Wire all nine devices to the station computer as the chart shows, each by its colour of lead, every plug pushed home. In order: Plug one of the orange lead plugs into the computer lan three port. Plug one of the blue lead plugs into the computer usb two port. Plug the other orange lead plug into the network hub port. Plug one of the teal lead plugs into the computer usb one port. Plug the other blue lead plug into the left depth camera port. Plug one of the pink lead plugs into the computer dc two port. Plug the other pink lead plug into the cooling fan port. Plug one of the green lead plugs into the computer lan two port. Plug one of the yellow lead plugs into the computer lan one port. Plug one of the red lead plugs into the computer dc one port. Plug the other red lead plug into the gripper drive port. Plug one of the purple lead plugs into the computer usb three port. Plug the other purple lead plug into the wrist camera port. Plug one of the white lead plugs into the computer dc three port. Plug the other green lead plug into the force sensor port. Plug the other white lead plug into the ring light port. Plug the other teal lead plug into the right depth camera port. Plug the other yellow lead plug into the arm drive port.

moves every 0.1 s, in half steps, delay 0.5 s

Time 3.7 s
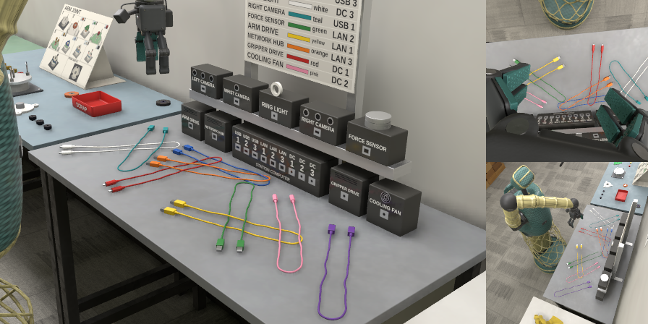C523 R452597616500600501468499595112e441482510

hold
B500500504
B500500516
B500500531
R498500504 B500500545
B500500557
R498500502 B500500566
R498500502 B500500571
B500500571
R498500500 B500500569
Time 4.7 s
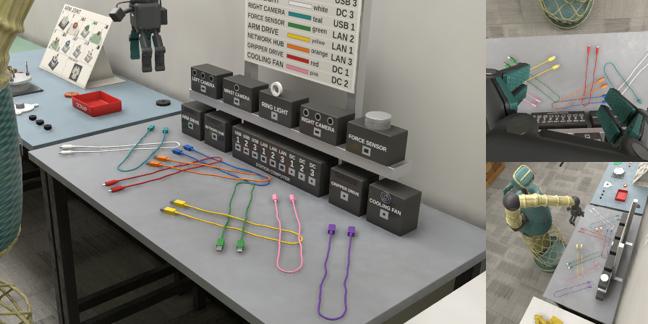C523 R447597622500600501462499592112e443482514

B500500564
B500500554
B500500541
R502500498 B500500526
B500500511
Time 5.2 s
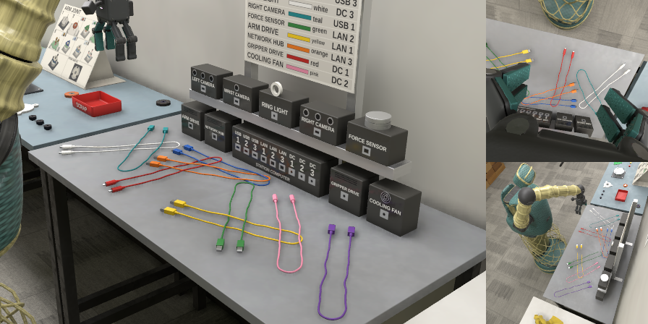C523 R422597646500600501440499580112e445482540

R504498498
hold
R500500500
hold
hold
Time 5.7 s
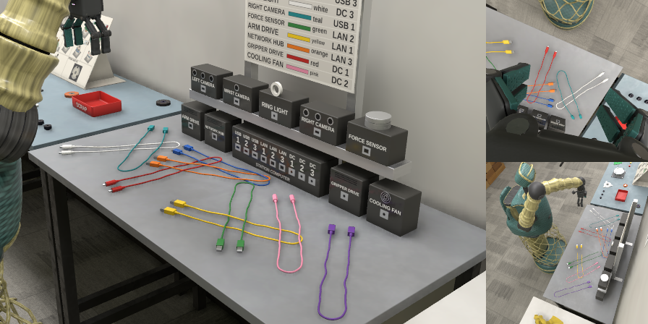C523 R404597657500600500428499570112e443482558

hold
R509514505500490498460
R519532512500476498460
R532552521500462498460
R543564526502454500462e558548538
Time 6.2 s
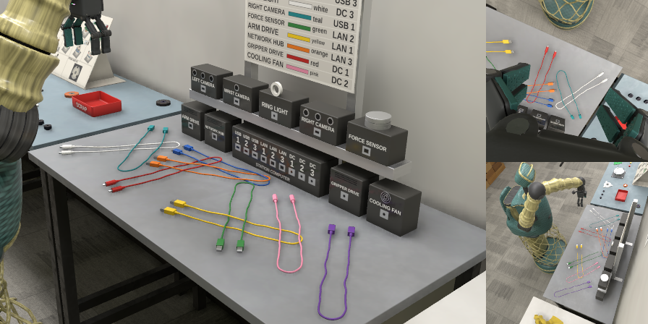C523 R404597657499600501428499569112e443482558

R547572527502448500500e566558540
R547572527502446500500e564560538
R545572528504446498500e560560536
R543572528504446500500e560562532
R545572528504446500500e557566530
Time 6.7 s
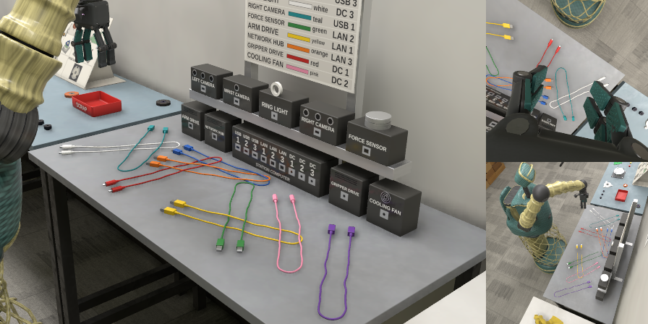C523 R409605660501600501415500553066e448487563

R547572527504448500500e557570528
R545572528504448500500e555572525
R545572530504446500500e553574523
R545572530504446500500e550576521
R545572528502446502500e548578519
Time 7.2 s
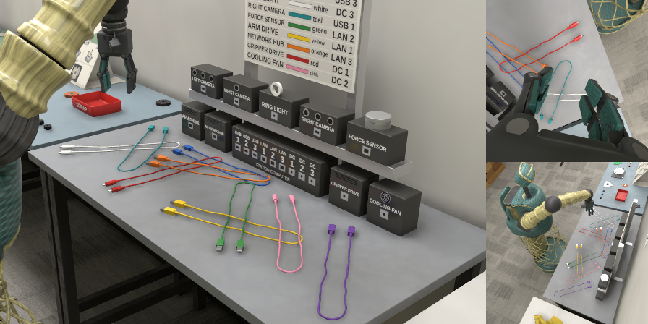C523 R422625668500600503400499505056e466503573

R545574528502446502500e546580515
R545572530504448502500e544582514
R545572528504448502500e540582514
R545570528502448502500e535580513
R541566526502452502500e529576511
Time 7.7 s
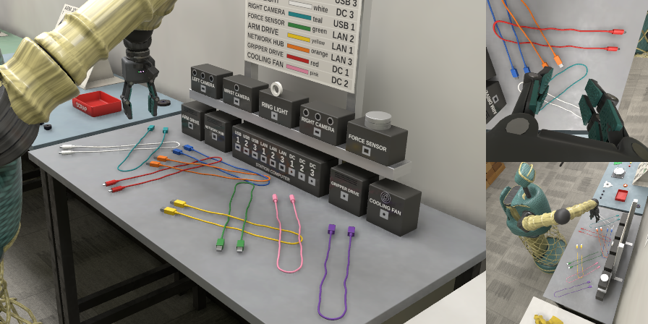C523 R435645675497600505410500456056e481524580

R534558523502458502500e521566510
R526542516502468500500e513546507
R517526510502480500500
R507512505502490500500
hold
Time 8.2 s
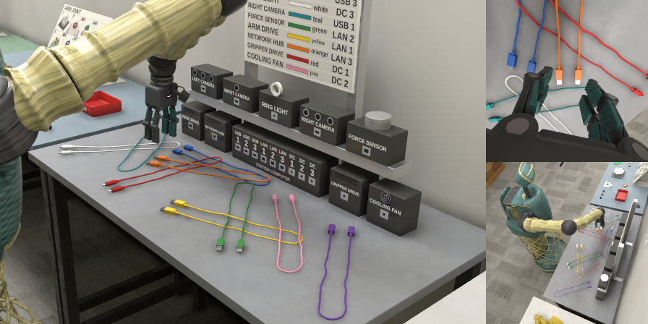C523 R446663682493600504439499421056e492546584

hold
hold
hold
hold
hold
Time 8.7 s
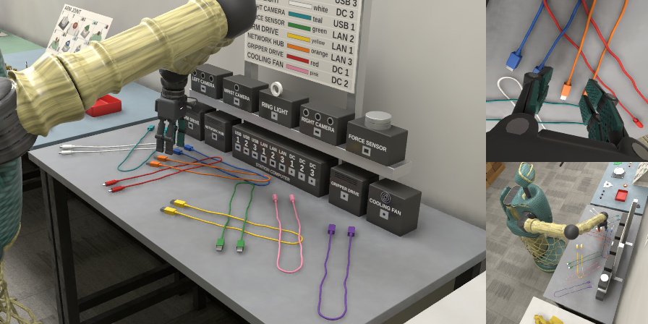C523 R452674686491600503461500408056e496558586

R498498500
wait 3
R502500500500500500472
R504504496
R503506494
R503506494500498500500
R504506496
R502508498
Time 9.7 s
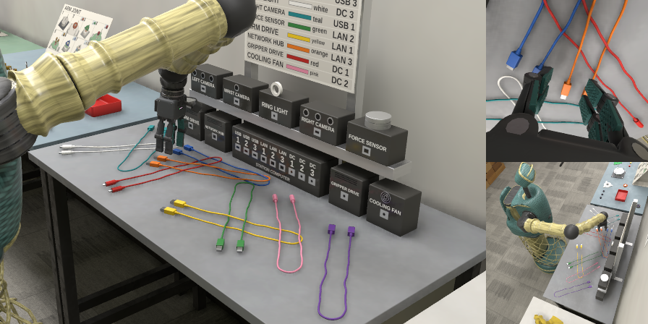C523 R452674686491600503461500408056e496558586

R500510500
R500510500
R500508500
R498508500
R498508500
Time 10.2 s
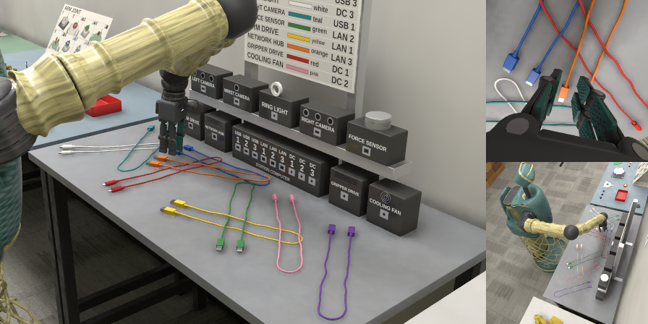C523 R453675685491600503462500408028e496558585

R500510500
R500510500
R500508500
R498508500
R498508500e504510500
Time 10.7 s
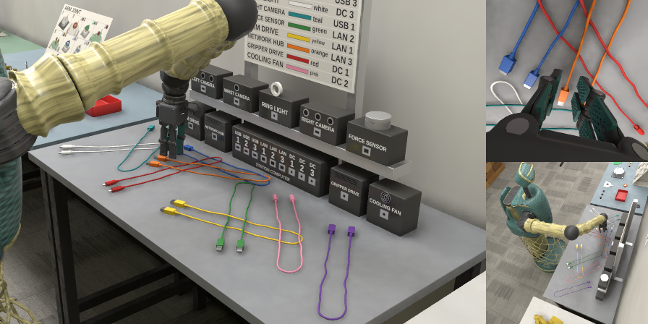C523 R453677685491600503462500408028e496560586

R500508500
R502508500
R500510500
R498510500
R498508500
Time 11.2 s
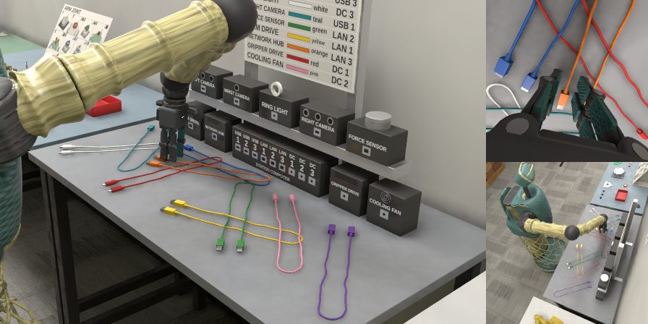C523 R453680685491600503462500408028e496561587

R500508500
R500500500
hold
hold
hold
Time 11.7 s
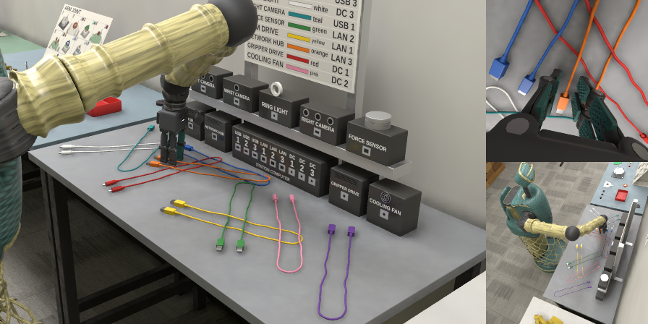C523 R453683685491600503462500408028e496563587

hold
hold
R496500500
hold
R496500500
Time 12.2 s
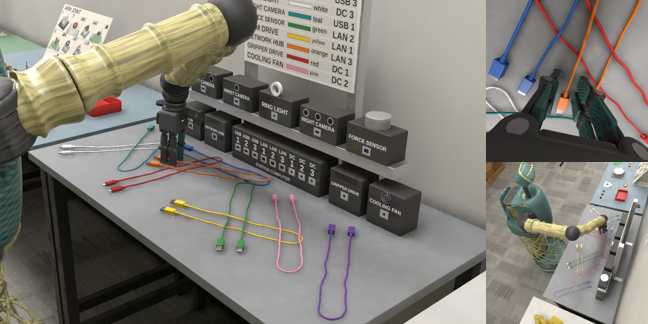C523 R453683685492600503462500408028e496563587

hold
R498502500
R498502500500500502472
hold
R500502500500500500500
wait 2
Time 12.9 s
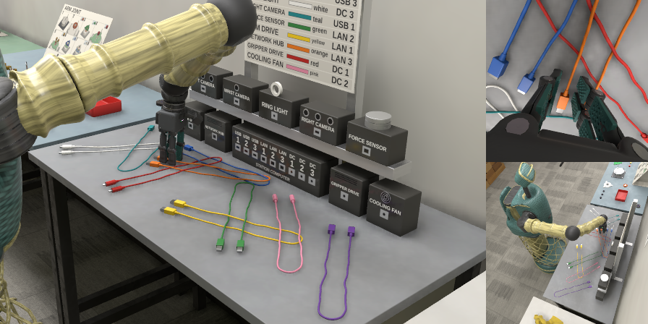C523 R453683685492600503462500408028e496563588

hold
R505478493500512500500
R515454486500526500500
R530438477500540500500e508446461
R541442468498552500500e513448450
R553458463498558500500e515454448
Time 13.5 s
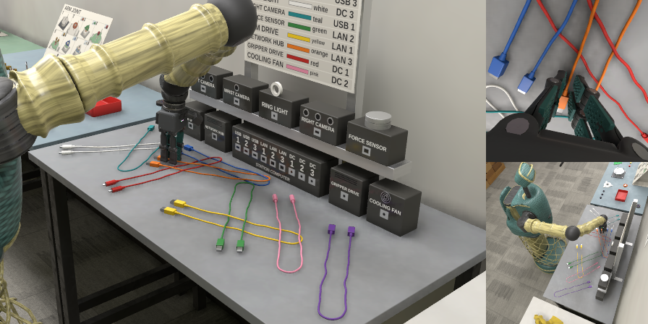C523 R453683685491600504462500408015e496563587

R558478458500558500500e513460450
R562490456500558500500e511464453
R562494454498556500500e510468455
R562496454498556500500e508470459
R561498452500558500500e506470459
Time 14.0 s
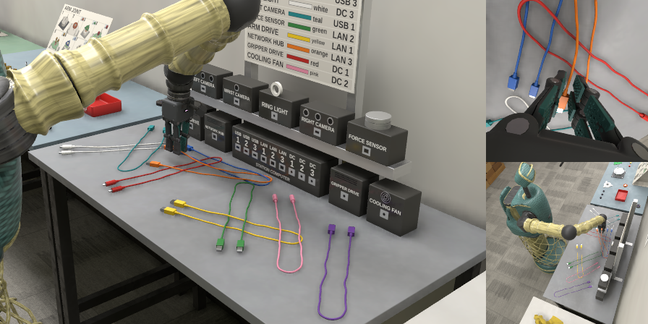C523 R458672680492600506437500422015e498552580

R564498453500558498500e504470459
R564496453498558498500e502472464
R562498454498558500500e501472466
R562496454500558500500e501472466
R561498452500556500500e499474468
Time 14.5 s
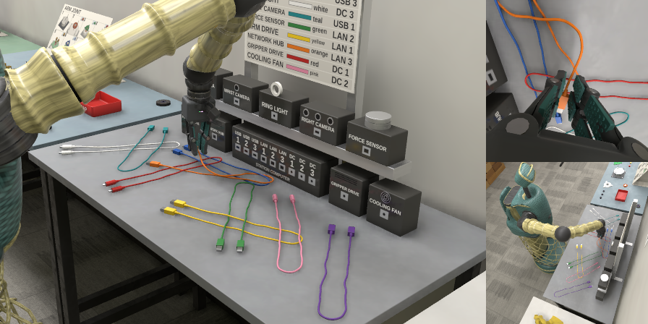C523 R475668668496600509406499466015e501543566

R564496453498556498500e497476470
R564498453498558498500
R562500456500556500500
R560510462500552500500
R557522470498544498500e504504498
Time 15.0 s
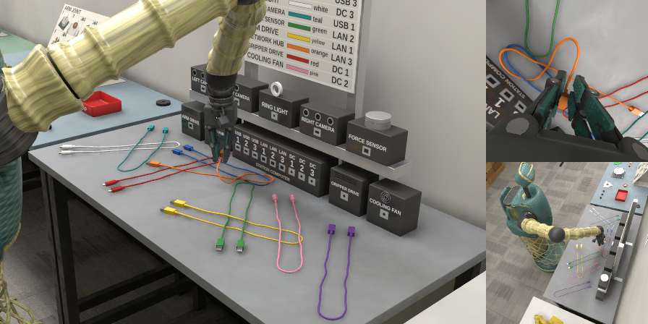C523 R492668655501600510402499521015e502535556

R541532488498528498500e507516509
R522534502500512500500
R509520507
hold
hold
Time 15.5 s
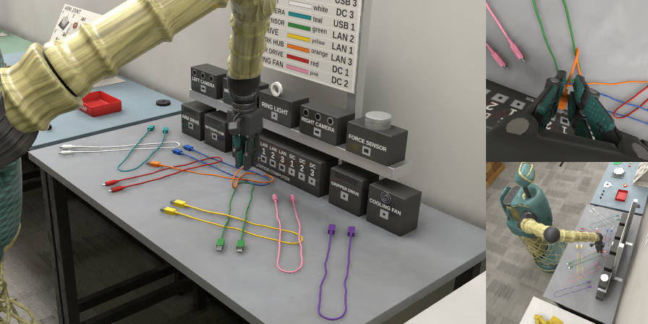C523 R508668644505600508423499564015e502530549

hold
hold
R513498507
R525496514500500498500
R526498517
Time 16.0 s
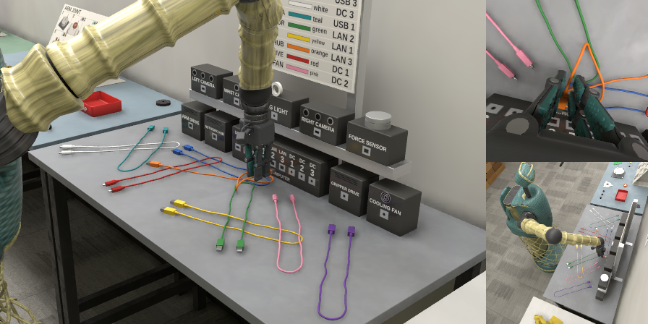C523 R516675642506600506435499576015e503534551

R520500518
R516498515
R513498511
hold
hold
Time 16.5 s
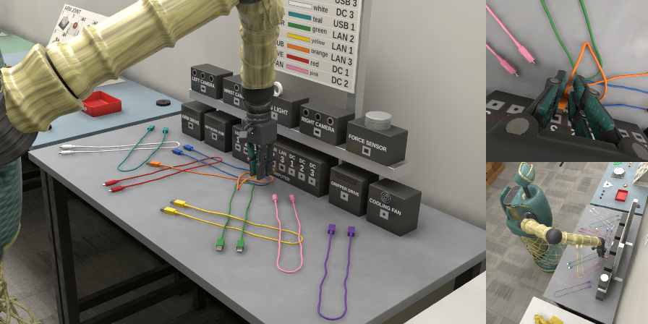C523 R518674643507600506435500576015e504535551

R511500509
hold
R513500511
hold
hold
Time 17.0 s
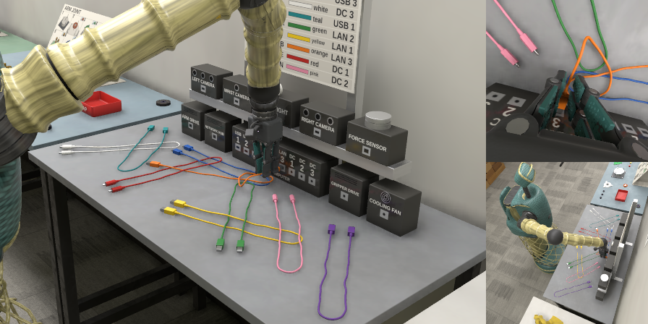C523 R521674645506600505435500576015e504537553

hold
hold
R502500502
R493500495e499492492
R493500493e501494492
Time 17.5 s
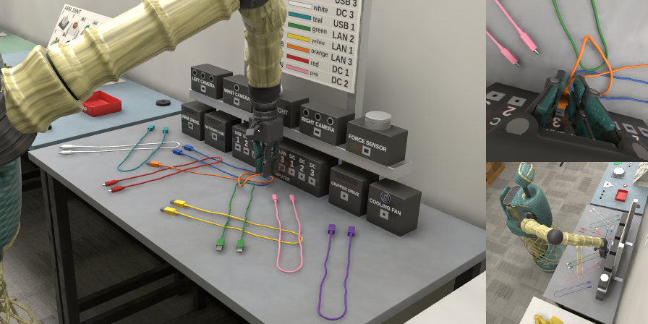C523 R522674645506600505435500576015e504538553

R497498492e502498496
hold
R502502502
R505500506
R505500506
R507498505
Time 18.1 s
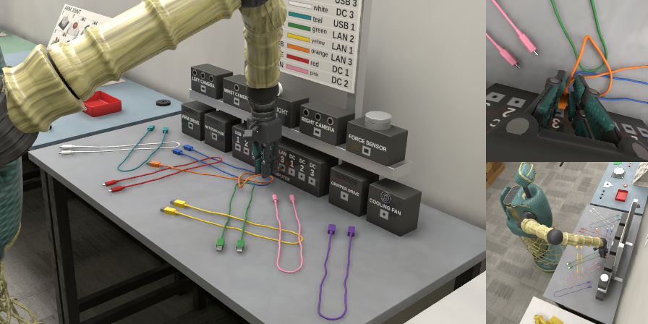C523 R521674645507600506435500576015e504536552

R507500505
R505498506
hold
hold
R505498506
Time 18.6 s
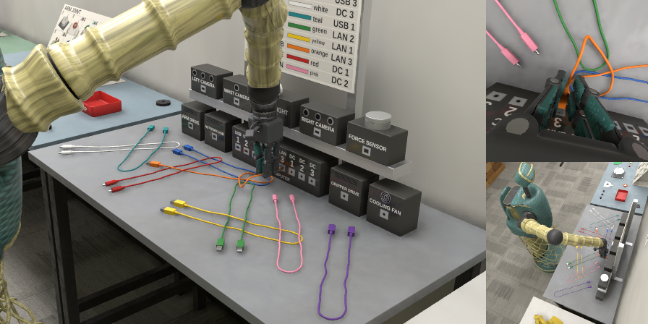C523 R522674645507600506435500576015e505537552

R509498507
R511498509
R509498509
R511498509
R511500511
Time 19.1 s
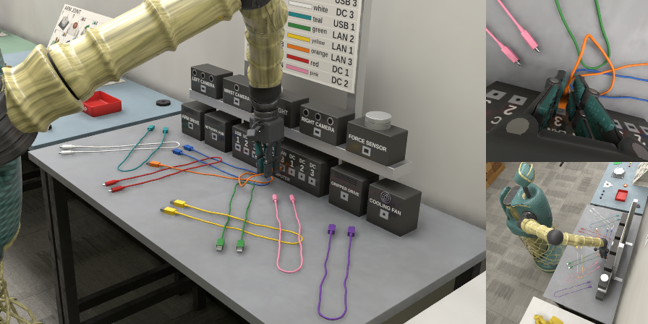C523 R522674646507600506435500576015e505538553

hold
hold
R502498502
R500498500
hold
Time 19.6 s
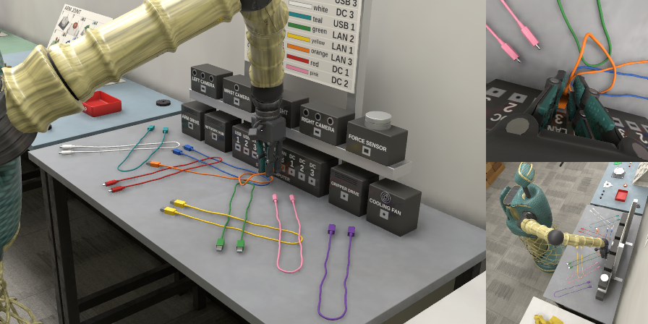C523 R523674647506600505435500576015e505539553

R500498500
hold
hold
R500498500500500500511
hold
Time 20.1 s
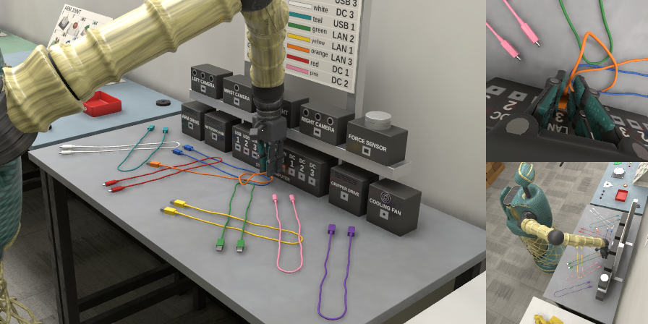C523 R524674647507600506435500576015e505538554

hold
R498500500
R491490495
R482472486
R465460473500488500500e494468464
R441464458500468500500e499468448
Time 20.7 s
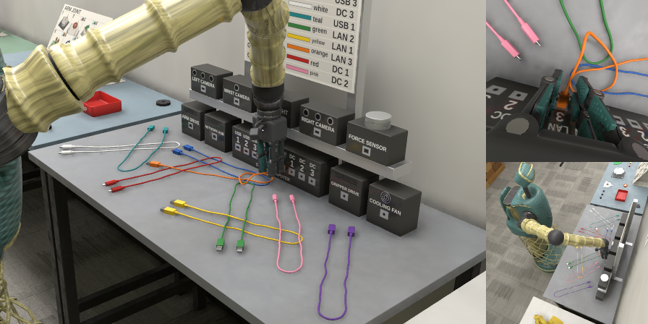C523 R524674647507600506435500576026e505538553

R429476471500454500500e500478460
R431488509500448500500e499498494
R433498549498444500500e501516528
R437504575498444500500e501530550
R438504587498446500500e498536562
